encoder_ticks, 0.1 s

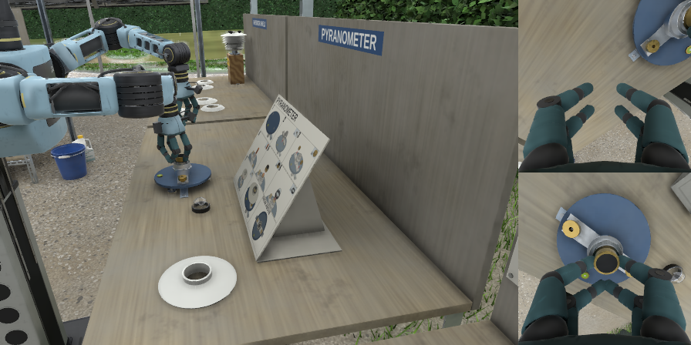R joints 90 15 -97 99 -93 85 -38, 409 9 88, 2 -4 -100, 53 -85 4, 24, tips 19 -18 129, 19 23 131, -19 5 126, -19 -4 125. L joints 117 48 -119 107 -75 77 -87, 463 201 150, 0 0 -100, -76 -65 0, 30, tips 19 24 131, 19 -23 131, -19 -23 131, -19 23 131. Torso joints 722. Base. Camera 369 -1072 498, 25 88 -41, 96 -28 -3
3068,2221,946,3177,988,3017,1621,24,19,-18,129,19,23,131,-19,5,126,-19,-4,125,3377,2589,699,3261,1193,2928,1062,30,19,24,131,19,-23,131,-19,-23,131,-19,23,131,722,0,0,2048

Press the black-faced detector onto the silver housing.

3053,2215,933,3165,974,3003,1616,10,19,14,111,19,-27,95,-19,-25,101,-19,25,101,3374,2587,699,3254,1194,2928,1058,31,19,23,131,19,-23,131,-19,-23,131,-19,23,131,722,0,0,2048
